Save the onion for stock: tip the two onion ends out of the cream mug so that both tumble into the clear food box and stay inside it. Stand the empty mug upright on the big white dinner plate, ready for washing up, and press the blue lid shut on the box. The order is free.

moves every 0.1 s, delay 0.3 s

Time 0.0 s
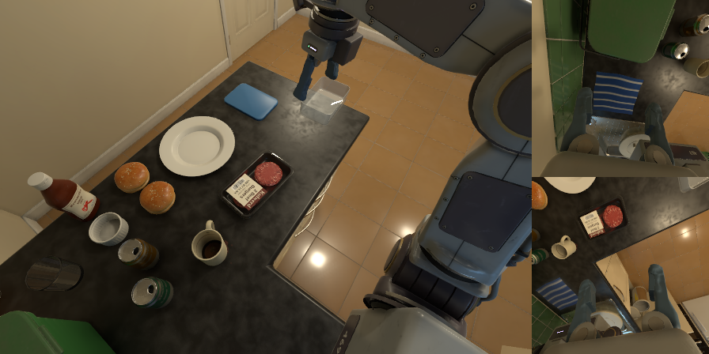C560 R520575340495600500573503569072e550529286 L416585198499600507559495580072e476529191

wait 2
L499501502500498500500
L498502504500494500500
L496504508500490500500
L494506511499485500500
L493509515499480499500
L492511519499476499500
L491513523500471500500
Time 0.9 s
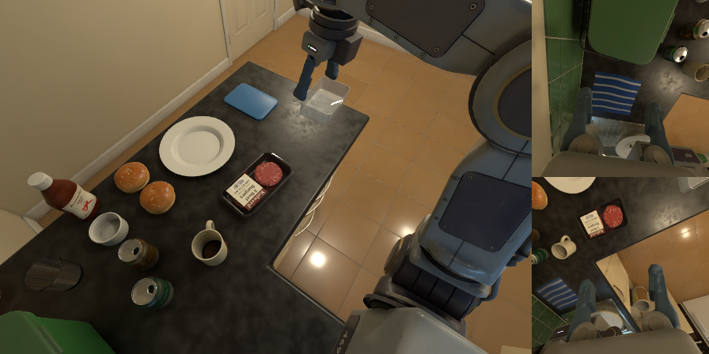C560 R521575340495600500573503569072e550529286 L416585199499600507555495583072e476529191

L490515527500467500500
L490517530500462500500
L490519534501458500500
L491520538502454501500
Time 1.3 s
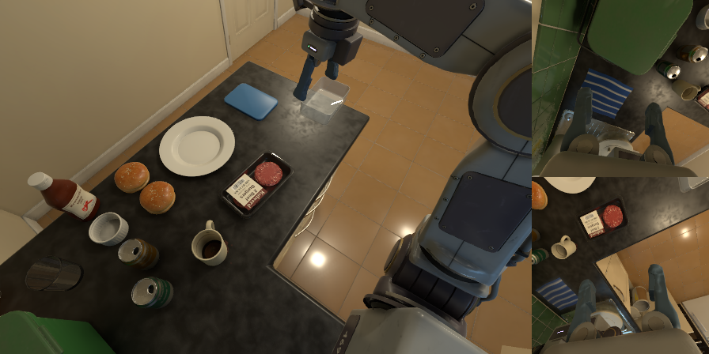C560 R520575340495600500573503569072e550529286 L413589205498600505531496595072e474531193

L493522541502451501500
L495523544503448501500
L497524547505444500500
L500525549506441500500
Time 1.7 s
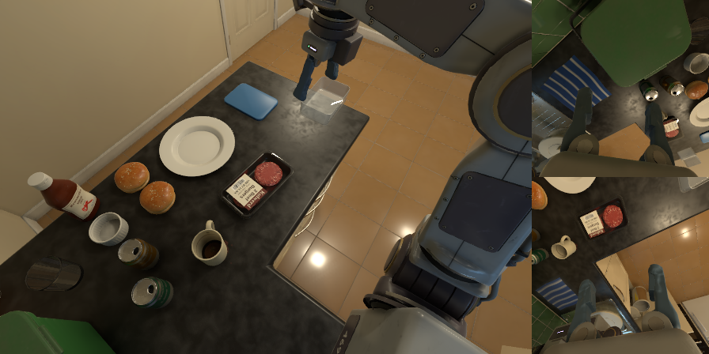C560 R520575340495600500573503569072e550529286 L410595216496600504485495599072e471533196

L503525551508439500500
L507525552509437499500
L511524553510434498500
L515524552511432496500
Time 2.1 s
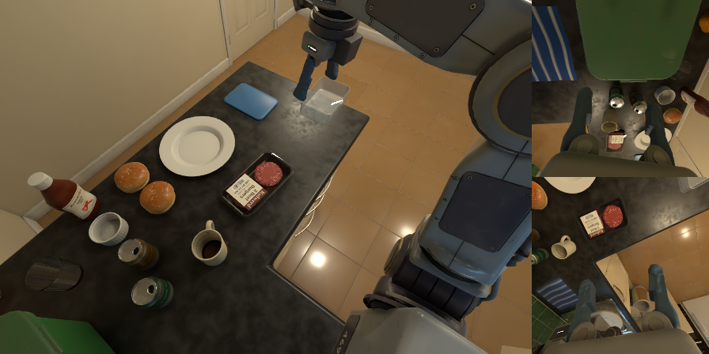C560 R520575340495600500573503569072e550529286 L408603231493600505430492571072e467536200

L518522552512431494500
L521520550513430493500
L524518548513430492500
L526515545513429490500
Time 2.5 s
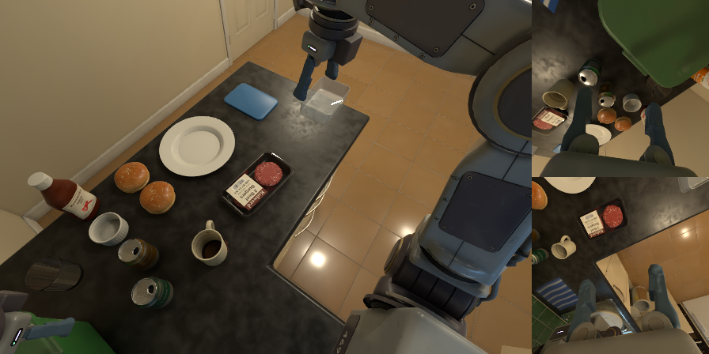C560 R520575340495600500573503569072e550529286 L411611249490599509401490503072e465540204

L528513542513429488500
L529510539513430487500
L530508535512431486500
L530506531511432484500
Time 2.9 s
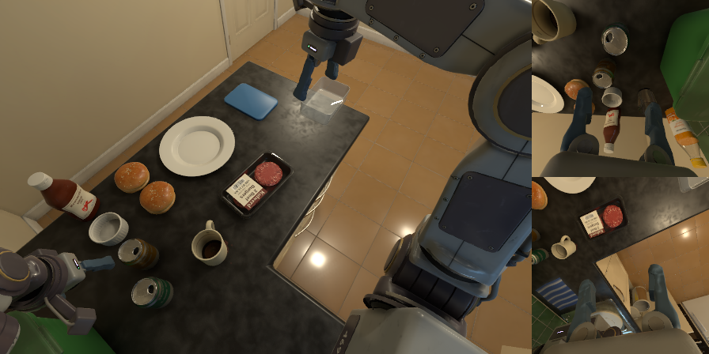C560 R520575340495600500573503569072e550529286 L419617265490598515430503429072e462544208

L530504527510434483500
L529502523509436483500
L528500520508439483500
L526499516507442483500
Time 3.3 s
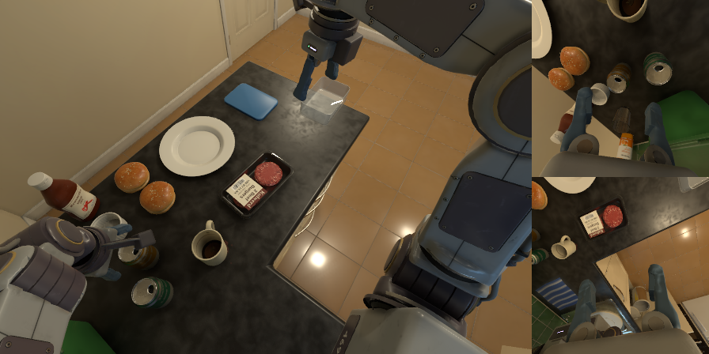C560 R520575340495600500573503569072e550529286 L428620277491597521504521402072e460548211

L524498513505446483500
L522498510504450484500
L520498507503454485500
L518497505502458486500
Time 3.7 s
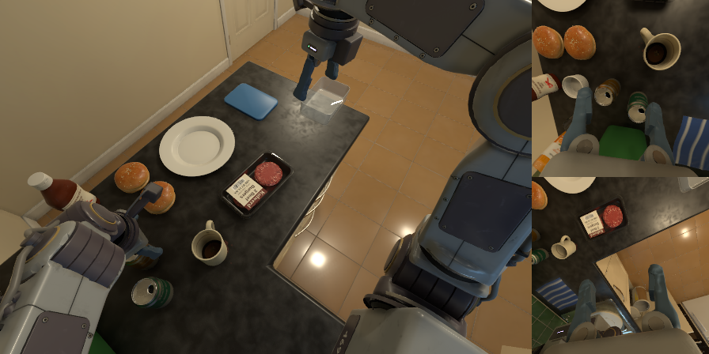C560 R521575340495600500573503569072e550529286 L437621284493597524565523427072e459551213

L515497504501463488500
L513497503501469489500
L511498502500474491500
L508498501500479492500
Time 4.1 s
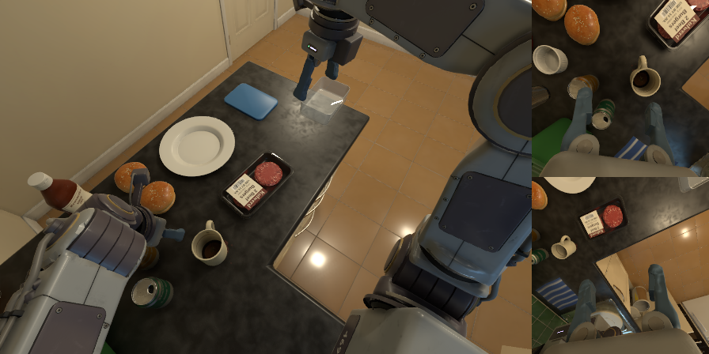C560 R521575340495600500573503569072e550529286 L444620287497597526597510476072e458553214

L506499501500484494500
L504499500500490496500
hold
L501500500
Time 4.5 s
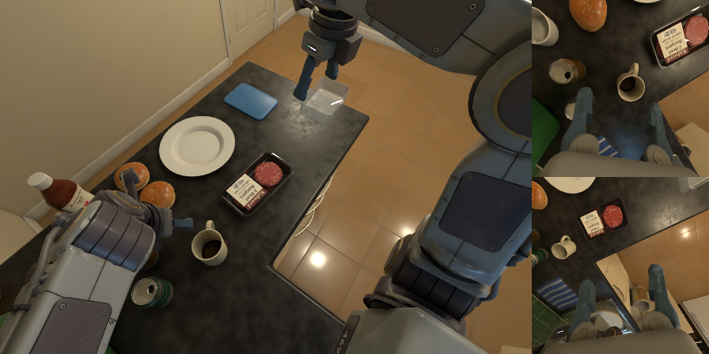C560 R521575340495600500573503569072e550529286 L449619288499597526599496515072e457554215

hold
hold
L500505499501500501489
L501511497502499501479
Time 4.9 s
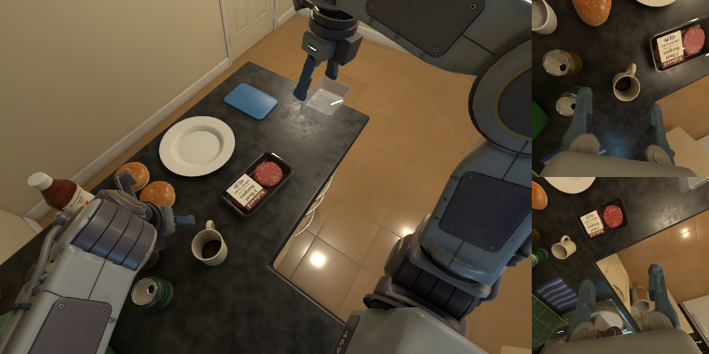C560 R521575340495600500573503569072e550529286 L449619288501597526597493524072e457555215

L502521494505498500500
L503531492507497500473
L504541489510497500500
L506547488512496500500e467525484
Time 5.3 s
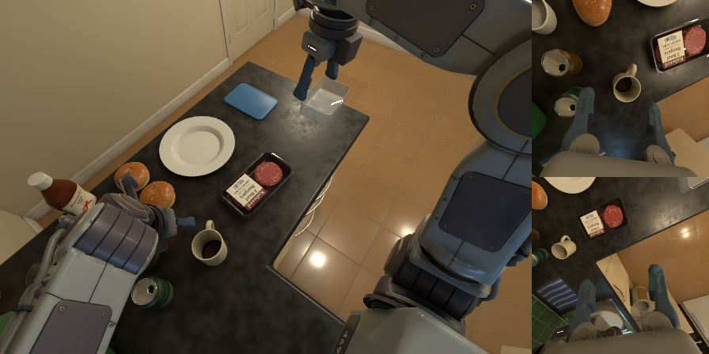C560 R521575340495600500573503569072e550529286 L450620288500596527597493524067e456555215

L506547487512496500500
L505543488511496500500
L504532491508497500500
L503523493506498500500
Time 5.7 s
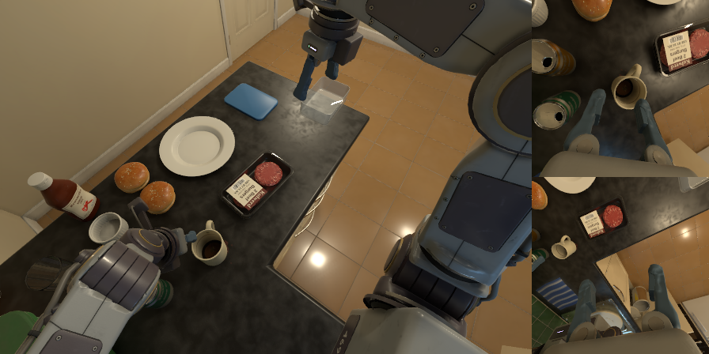C560 R521575340495600500573503569072e550529286 L451635284498593538596491527040e447560210

hold
L501506498
hold
hold
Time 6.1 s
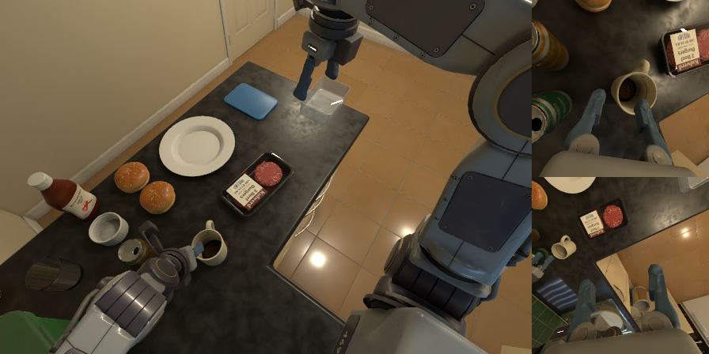C560 R521575340495600500573503569072e550529286 L452646281497589546595488529040e440567206

hold
L499504501
L499510503
L499520505
L499528507
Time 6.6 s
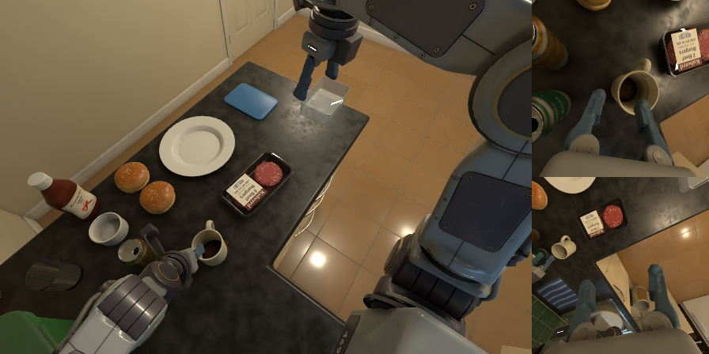C560 R521575340495600500573503569072e550529286 L452646281496588547595488529040e439568206

L499533508
L500533509
L499530508
L500525507
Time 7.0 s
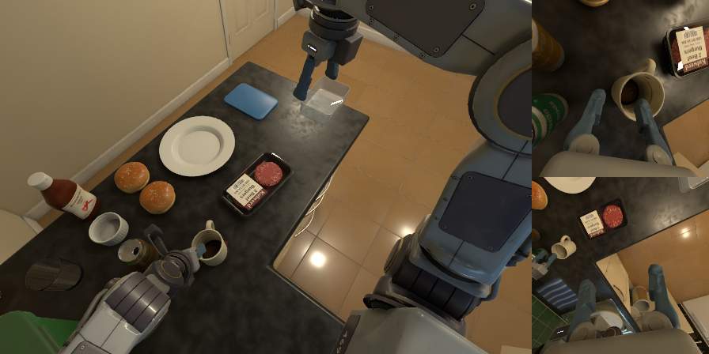C560 R520575340495600500573503569072e550529286 L452652282497588547595488529040e439572208

L499519504
L500513503
hold
hold
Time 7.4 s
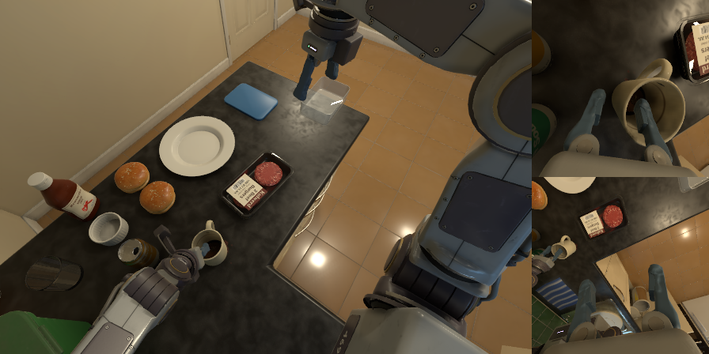C560 R520575340495600500573503569072e550529286 L452662285497588547595488529040e440579212

L500501500
L500500500500500500460
hold
L500500500
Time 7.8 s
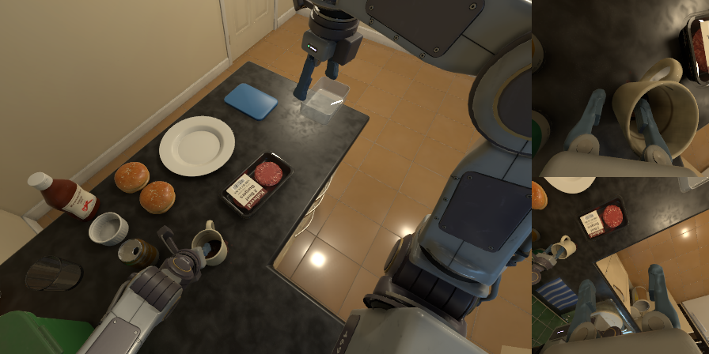C560 R521575340495600500573503569072e550529286 L452665286497588547595488529040e441582213

hold
hold
hold
hold
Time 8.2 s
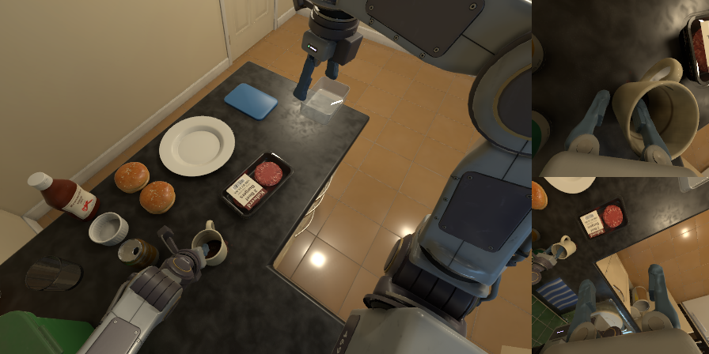C560 R521575340495600500573503569072e550529286 L452665286497588547595488529025e441582213

hold
hold
hold
L500499500
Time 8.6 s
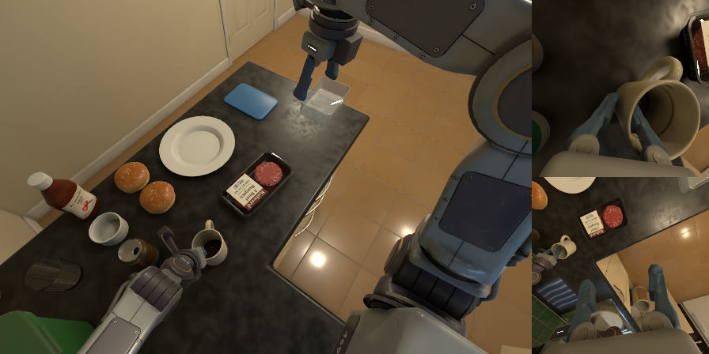C560 R521575340495600500573503569072e550529286 L452666286497588547595488529005e441582214

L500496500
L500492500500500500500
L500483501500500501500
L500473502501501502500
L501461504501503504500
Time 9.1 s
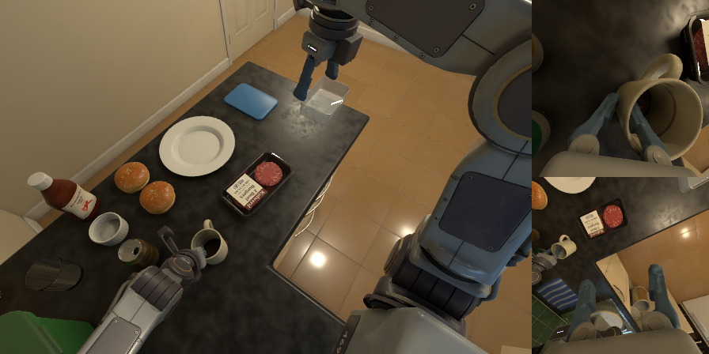C560 R521575340495600500573503569072e550529286 L452665286496588547595488529004e441582214

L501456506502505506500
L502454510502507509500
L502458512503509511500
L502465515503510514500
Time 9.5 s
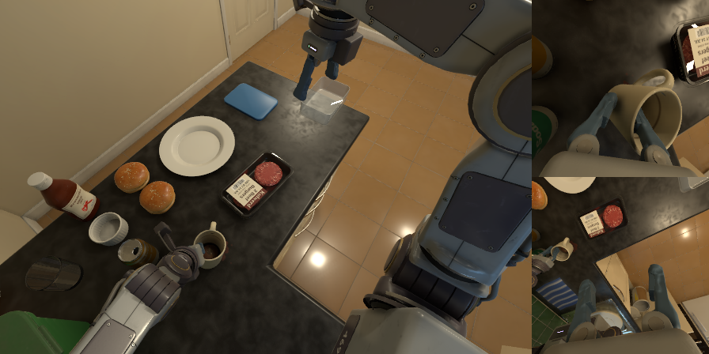C560 R521575340495600500573503569072e550529286 L452658286495588547595491528010e441577213

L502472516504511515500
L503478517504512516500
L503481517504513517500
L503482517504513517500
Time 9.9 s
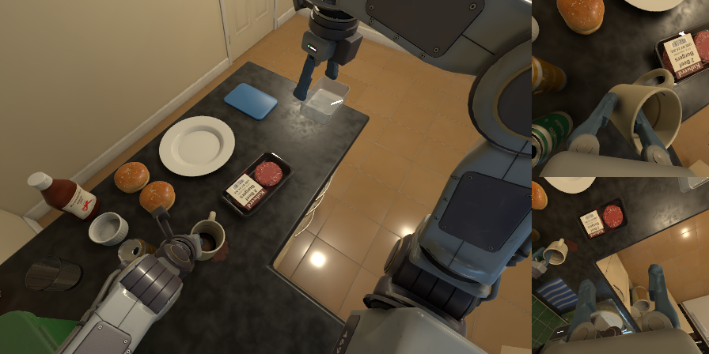C560 R521575340495600500573503569072e550529286 L453644290489586550598502519010e445567213

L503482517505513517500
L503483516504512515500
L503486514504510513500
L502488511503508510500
